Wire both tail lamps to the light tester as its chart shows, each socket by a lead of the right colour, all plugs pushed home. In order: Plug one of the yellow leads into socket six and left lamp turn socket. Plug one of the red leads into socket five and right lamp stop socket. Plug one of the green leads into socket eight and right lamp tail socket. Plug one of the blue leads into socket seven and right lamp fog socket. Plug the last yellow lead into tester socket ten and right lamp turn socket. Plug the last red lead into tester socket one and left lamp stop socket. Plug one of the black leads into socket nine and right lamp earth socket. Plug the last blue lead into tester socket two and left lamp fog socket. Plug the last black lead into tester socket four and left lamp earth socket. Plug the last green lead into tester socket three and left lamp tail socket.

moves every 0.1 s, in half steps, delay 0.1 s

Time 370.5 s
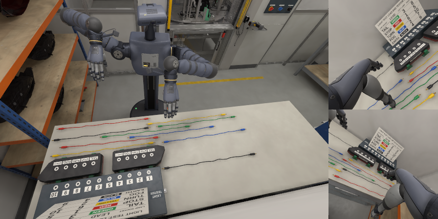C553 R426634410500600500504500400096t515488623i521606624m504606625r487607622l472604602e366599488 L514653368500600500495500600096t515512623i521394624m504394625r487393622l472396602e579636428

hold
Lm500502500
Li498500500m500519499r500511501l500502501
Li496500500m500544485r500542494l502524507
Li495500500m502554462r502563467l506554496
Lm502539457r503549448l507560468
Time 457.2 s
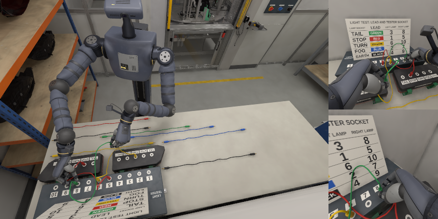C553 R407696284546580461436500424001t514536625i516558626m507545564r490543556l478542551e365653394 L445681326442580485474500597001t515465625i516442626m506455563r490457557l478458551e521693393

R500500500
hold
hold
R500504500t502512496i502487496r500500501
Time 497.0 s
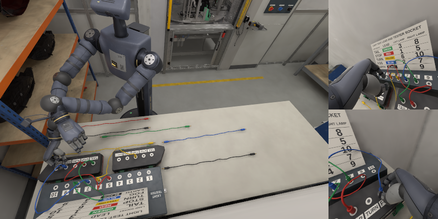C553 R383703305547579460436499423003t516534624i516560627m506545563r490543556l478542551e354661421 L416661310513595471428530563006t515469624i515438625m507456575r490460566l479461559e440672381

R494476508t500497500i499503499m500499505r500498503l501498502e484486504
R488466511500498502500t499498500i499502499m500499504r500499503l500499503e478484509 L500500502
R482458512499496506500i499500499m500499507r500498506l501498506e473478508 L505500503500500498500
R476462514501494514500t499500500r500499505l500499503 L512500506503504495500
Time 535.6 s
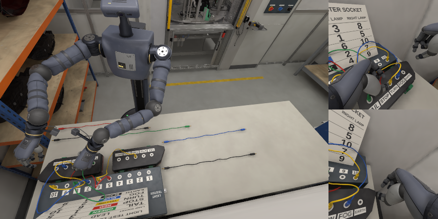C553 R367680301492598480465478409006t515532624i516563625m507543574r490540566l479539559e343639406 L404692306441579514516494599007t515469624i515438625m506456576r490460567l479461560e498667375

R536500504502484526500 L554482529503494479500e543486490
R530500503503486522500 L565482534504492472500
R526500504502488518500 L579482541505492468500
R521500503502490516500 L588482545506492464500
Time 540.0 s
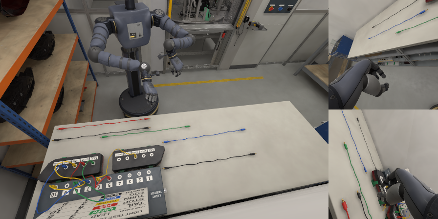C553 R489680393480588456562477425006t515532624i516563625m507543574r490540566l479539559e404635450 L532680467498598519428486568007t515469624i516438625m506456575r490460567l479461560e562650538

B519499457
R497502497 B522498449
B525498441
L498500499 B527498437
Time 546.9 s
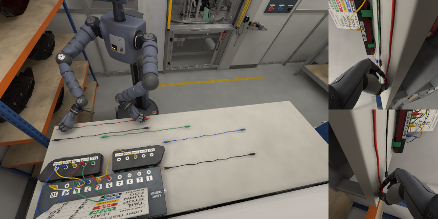C553 R345724370421558482520496402003t514534624i515561626m507543574r490540566l479539559e342656462 L480724395580559513481504598004t514466625i515439626m506456575r490460567l479461560e491640400

Rt501505500i501493499 Lt502499500i501506500
Rt501502499i501495498 Lt502495498i501507497m500500499r500499499l500500499
Rt502507497i502490496m500500498r500500498l500501499 Lt502490496i502511495m500500497r500500497l501500498
Rt502512496i502485495m500500497r500500497l501500497 Lt503485495i503514494l501500497
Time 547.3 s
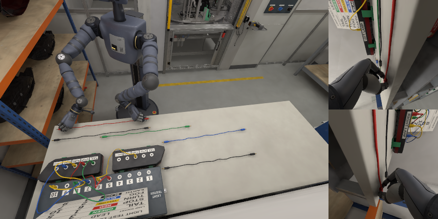C553 R346724370421558482520496402001t514535625i515560626m507543574r490540566l479539559e342656462 L480724395580559513481504598001t514465625i515441627m506456574r490460566l478461559e491640400

Rt502512496m500500497r500500497l501501497 L500506502t502487496i503515494m500500497r500500497
Ri503485495m500500497r500500497 Li503516494m500500497r500500497l501499497
R499506502m500500497r500500497l501500498 Lm500500497r500500497
Rm500500497r500500497l500500498 Lm500500497r500500497l500500498
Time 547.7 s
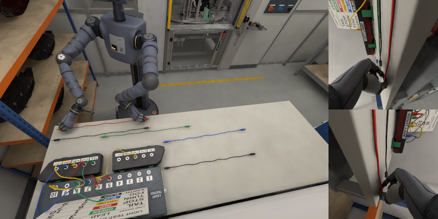C553 R345724370421558482520496402000t514537624i516559626m507544570r490540562l479540556e342656462 L480724395580559513481504598000t514463624i515440626m506456570r490460562l479461556e491640400

Rm500500497r500500497l500500498 Lm500500497r500500497l500500498
Rt502513495i503483493m500500497r500501497l500500498 Lt502486495i503518493m500500497l500500498
R500504502t502515495i503481493m500500497l500501498 L500502502t502485495i503520493m500500497r500499497l500499498
R500498502m500500497r500501498l500501498 L500496502t503484494i504520492m500500497l500499498
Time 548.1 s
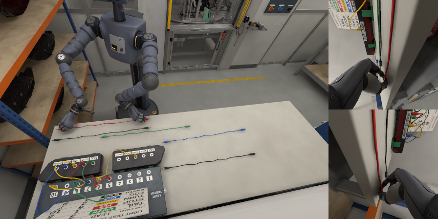C553 R345724370421558482520496402000t514537624i516559626m507544566r490541558l479540553e342656462 L480724395580559513481504598000t514463624i515441626m506455566r490460559l479460553e491640400

R502484501r500501498 L498484500m500500497e500484498
R502468501500500498500t503516494m500501498l500501499 L496468499t502486495i503517493r500499499l500499499
R504450501497504495500t502512496i501487495r500501499 L492450500499500504500t502491497i500511496
R502438500496506491500t502507498i500492497r499501499e482464500 L489438498500500508500t502492498i499509497r500499499
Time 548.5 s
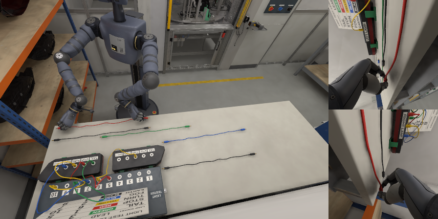C553 R346720370421559482519496402000t514536624i517558626m507544563r490542556l478541551e340654463 L479720395579559513482503598000t513464624i517442626m506455563r490459557l478459551e492637400

R503430495494510483500e482460500 L487430495499502513500t503491498r499498499
R501426494493514477500t502508498r500501500e479464505 L484428493498502519500
R498426492490516474500e479468507 L482426492499502523500
R498424492487518472500e481468506 L482424492499502523500
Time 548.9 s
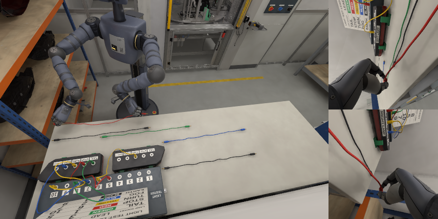C553 R347705369429569485510488401001t514535624i516558626m507545563r490543556l478541551e336647463 L475705394572569511482502598001t514465625i516442626m506455563r490457556l478459551e499626400

R498424492487518472500 L482424492499502523500
R498426492489518472500 L482426492497502523500
R498428490489516472500 L475428487498502525500e537460520
R498428490488516474500 L463430484498504527500e527464518
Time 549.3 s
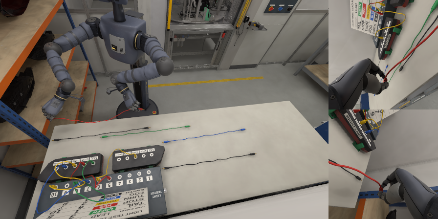C553 R347689368444582486493479403001t514535624i516558626m507545563r490543556l478541551e332640465 L470689392558581509484501599001t514465625i516442626m506455563r490457556l478459551e510616404

R496432491488516474500 L450430479499504529500e516470515
R496434491490516474500 L443432474499502529500e509474510
R496434491490516476500 L437434469497502531500e502476508
R497436488490516476500 L436436470497504531500
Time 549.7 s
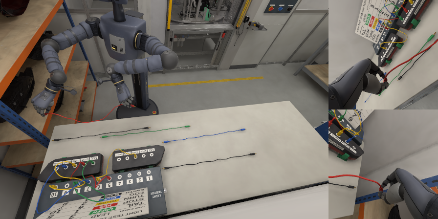C553 R347674365459590485476474406001t514535624i516558626m507545563r490543556l478541551e330635465 L458674387539592507486498599001t514465625i516442626m506455563r490457556l478459551e514609408

R498440490490514476500 L438440471497504530500
R498446492491512479500 L443444474498504527500
R497458495493510485500 L457458481499502521500
R499474496496506491500 L475474487499500515500
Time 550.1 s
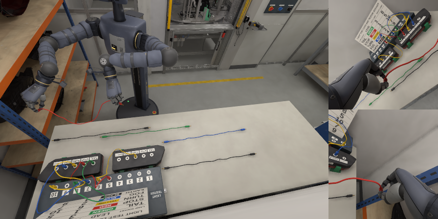C553 R347661363473595482462472412001t514535624i516558626m507545563r490543556l478541551e330631465 L444661380519598505490497599001t514465625i516442626m506455563r490457556l478459551e514605408

R500488498 L488488494
R502496500500502498500 L498496499499500502500
hold
hold
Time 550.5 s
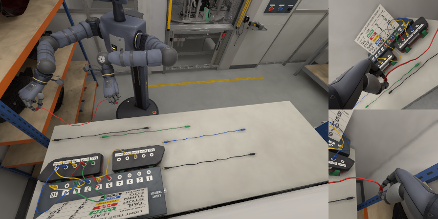C553 R347659363476595481459472413001t514535624i516558626m507545563r490543556l478541551e331630465 L442659379514599504490497599001t514465625i516442626m506455563r490457556l478459551e513604408

hold
hold
hold
R500502500
hold
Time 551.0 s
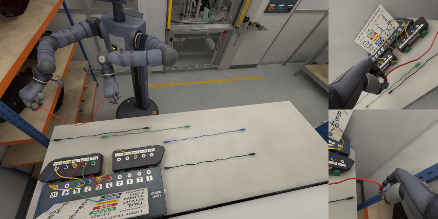C553 R347659363476595481459472413001t514535624i516558626m507545563r490543556l478541551e331630465 L442659379514599504490498599001t514465625i516442626m506455563r490457556l478459551e513604408

hold
hold
B499500501
B490500509
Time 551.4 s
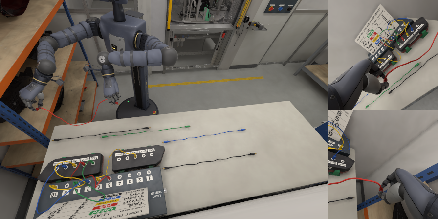C553 R347659363476595481459472413001t514535624i516558626m507545563r490543556l478541551e331630465 L442659379514599504490498599001t514465625i516442626m506455563r490457556l478459551e513604408

B476500522
B462499535
R513488513 L512494516 B452498545
L512494518 B445498551
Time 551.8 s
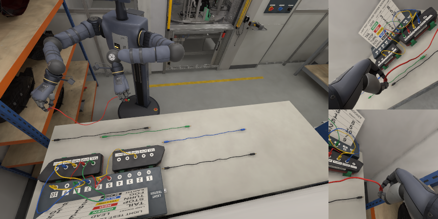C553 R364661365478595480466473410001t514535624i516558626m507545563r490543556l478541551e338630467 L457660389515599506482497598001t514465625i516442626m506455563r490457556l478459551e524604422

B444498550
R497496505498498500500 L499496504 B449498547
Lt501490497 B459498539
B473499525
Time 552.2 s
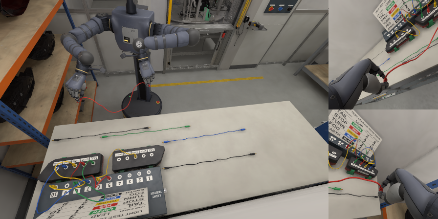C553 R399658381481595475482471406001t514535624i516558626m507545563r490543556l478541551e356630474 L487658419513599506467498594001t514465625i516442626m506455563r490457556l478459551e547605458

R493510489 L493506489 B489500509
R492504494 L492502494 B504500506
B517500515
B528501528
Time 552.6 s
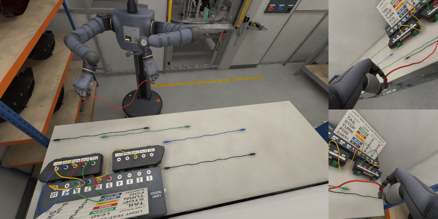C553 R404659381482595474485471405001t514535624i516558626m507545563r490543556l478541551e361631476 L491658422513599507464498593001t514465625i516442626m506455563r490457556l478459551e553605469

R506504492 L506506492 B539501540
B549502548
R507504494 B556503554
B560503557
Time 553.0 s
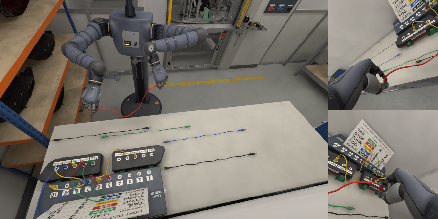C553 R425659357485595472497472404001t514535624i516558626m507545563r490543556l478541551e368631450 L507659410512599509452498588001t514465625i516442626m506455563r490457556l478459551e560605464

B562503557
R500498502 L500498502 B562503557
B559503555
B553503549
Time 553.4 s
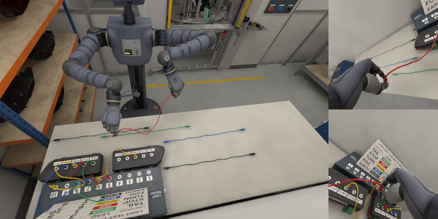C553 R459659328490595471514472405001t514535624i516558626m507545563r490543556l478541551e387631410 L529659394510599511438498578001t514465625i516442626m506455563r490457556l478459551e572605458

B545502542
R497496505t501509497i501492498m500500501 B535501531
L495496505 B524501521
B512501511
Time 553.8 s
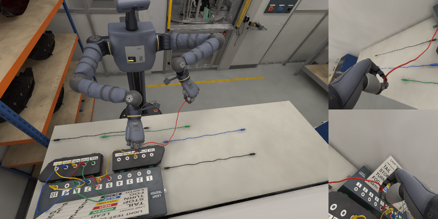C553 R484660312493595470525472407001t514536624i516559626m507545564r490543556l478541551e405631383 L547659386508599512429497570001t514465625i516442626m506455563r490457556l478459551e583605454

R493494506 L493496504
L495496505
hold
hold
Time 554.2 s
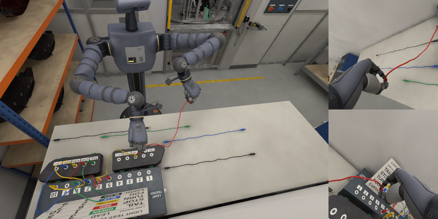C553 R486659311494595469526472408001t514536624i516559626m507545564r490543556l478541551e408631379 L548659386508599512428498569001t514465625i516442626m506455563r490457556l478459551e584605453

R501504498500502500500
hold
R500498502500500500500
hold
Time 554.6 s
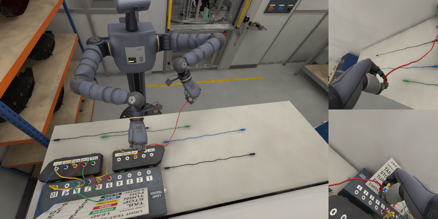C553 R486659311494595469525472407001t514536624i516559626m507545564r490543556l478541551e408631379 L548659385508599512428497569001t514465625i516442626m506455563r490457556l478459551e584605453

R498498500
R500500500 B500500500
hold
R502502500501502496500 L497502495497500503500
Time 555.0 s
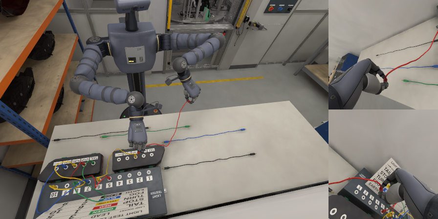C553 R486659311494595469525472407001t514536624i516559626m507545564r490543556l478541551e408631379 L548659385508599512428498569001t514465625i516442626m506455563r490457556l478459551e584605453

R501504498504506491500 L493504487494502508500
R501506496506510482500 L488506476489502513500
R503510493507514476500 L486510466483502516500
R502512491508516473500 L483512461480502519500
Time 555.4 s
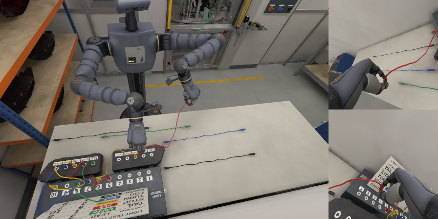C553 R487660311502596473517473405001t514536624i516559626m507545564r490543556l478541551e408632379 L546660381501600506429497570001t514465625i516442626m506455563r490457556l478459551e584606453

R503514493508516472500 L480514459478504521500
R504512493509518469500 L480514459478504521500t501489497
R505514495509518469500 L482514459478502521500t502488496i502511496
R505514495510518471500 L482516457478502521500t502486495i502513495
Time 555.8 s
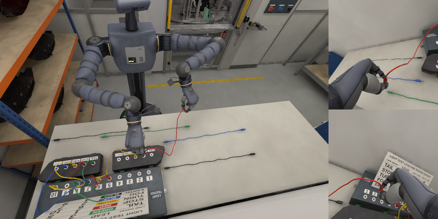C553 R488663309520595478499477403001t514536624i516559626m507545564r490543556l478541551e407637379 L541663371486599491431497573001t514464625i516442626m506455563r490457556l478459551e586611454

R503514493510518471500 L480516457478504521500t502484495i502515495
R504514493509516469500e492518502 L480514457478504521500t502483494i503517494e506524501
R503514493507516470500 L482516459478504521500t503482493i503518493e504522501
R503514495508518472500 L480516459478502521500i503519493
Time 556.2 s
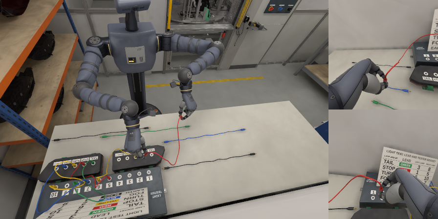C553 R490666308539590480482487403001t514536624i516559626m507545564r490543556l478541551e406642380 L536666361470592476434497575000t513463624i516441626m506455563r490457556l478459551e587617453

R505516495510518471500 L480516457478502519500
R506526490508514473500 L484520458479502517500
R505536485506510480500 L489528461485502514500
R504550481504508489500 L496534464490502510500
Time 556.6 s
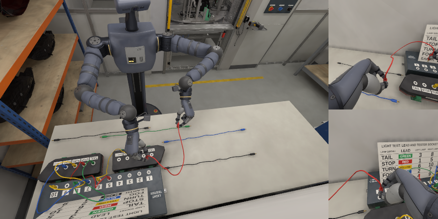C553 R491671306554582480469498405001t514536624i516559626m507545564r490543556l478541551e405648381 L532671352457583464435499576000t514463624i516441626m506455563r490457556l478459551e587623452

R505562478501504494500 L502538465t503485495i503516494
R505570476 L505538468t503484494i503518493
R503568479t500508497i502489496e520520506 L504536474498500500500t502489497i502513496e489512480
R503556485500500500500m500500499e515512505 L504526483t502492498i502509497
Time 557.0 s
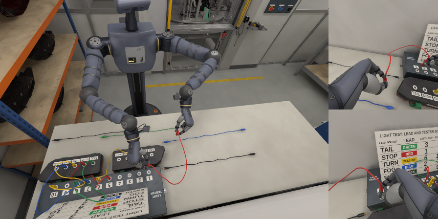C553 R493685301557580480466500406001t514536624i516559626m507545564r490543556l478541551e408654383 L532679344453580462436499577000t514463624i516442626m506455563r490457556l478459551e585629447

R502542491t501510497i502488496 L502514489
R501526496t501509498i501492498 L499506496
R498512500 L500502500i501509497
R498504500
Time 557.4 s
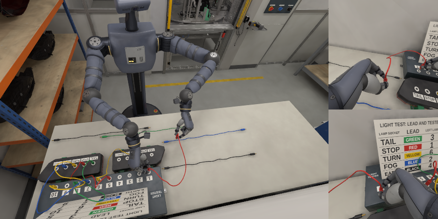C553 R493693299557580480466500406001t513535624i516558626m507545563r490543556l478541551e411657384 L532682342453580461436500577001t514464624i516441626m506455563r490457556l478459551e583630445

hold
hold
hold
hold
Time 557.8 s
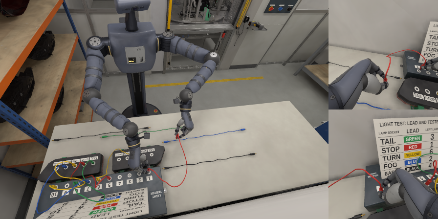C553 R493693299557580480466500406001t513536624i516559626m507545563r490543556l478541551e411657384 L532682342453580461436500577001t514464624i516441626m506455563r490457556l478459551e583630445

hold
hold
R500498500
hold
hold
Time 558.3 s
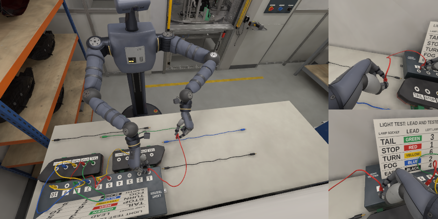C553 R493693299557580480466500406001t513536624i516559626m507545563r490543556l478541551e411657384 L532682342453580461436500577001t514464624i516441626m506455563r490457556l478459551e584630445

hold
R500504502
R500508502
R500512502
R500512500
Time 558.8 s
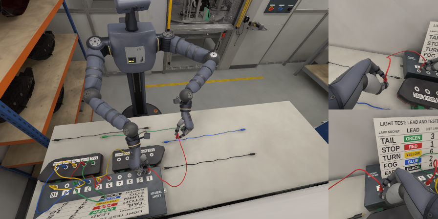C553 R493694299557580480466500406001t513536624i516559626m507545563r490543556l478541551e411657384 L532682342453580461436500577001t514464624i516441626m506455563r490457556l478459551e584630445

R500512500
R500508500
R500504502
hold
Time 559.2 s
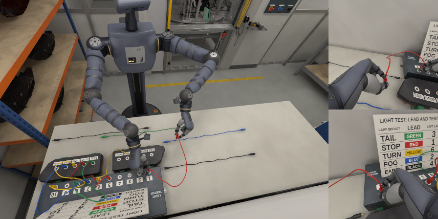C553 R493696299557580480466500406001t513536624i516559626m507545563r490543556l478541551e412658384 L532682342453580461436500577001t514464624i516442626m506455563r490457556l478459551e584630445

hold
Rt502508498m500500501
Rt503510497i502489496
R500504500t503515495i503484494
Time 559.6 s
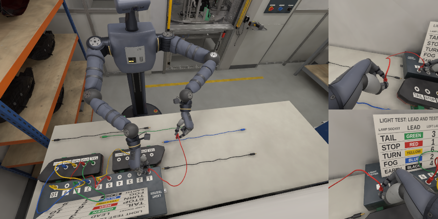C553 R493696299557580480466500406001t514536624i516559626m507545563r490543556l478541551e412659384 L532682342453580461436500577001t514464624i516442626m506455563r490457556l478459551e584630445

R500508500t503517494i503482493
R500514500t503519493i503481492m500500499
R500520498t503522491i504478490
R500524498t504526489i505475488
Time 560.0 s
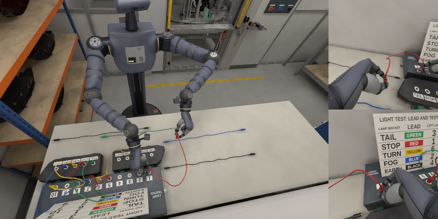C553 R493698299557579479466500406000t515536624i516558626m507545563r490543556l478541551e412659385 L532682342453580461436500577001t514464624i516441626m506455563r490457556l478459551e584630445

R500524500t504529487i506472486
R498528500t504532485i507469484 Lt503490497
R498532500t503534482i507466481
R500534500
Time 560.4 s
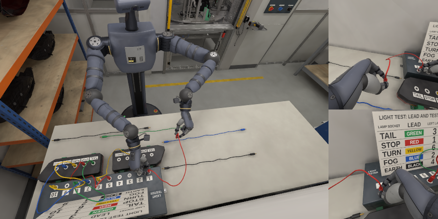C553 R493699299558579479466499406000t516537624i516557625m507545563r490543556l478541551e412660385 L532681343453579461436500577001t515464624i516441626m506455563r490457556l478459551e583630445

R501532498
Rt503534483
hold
hold
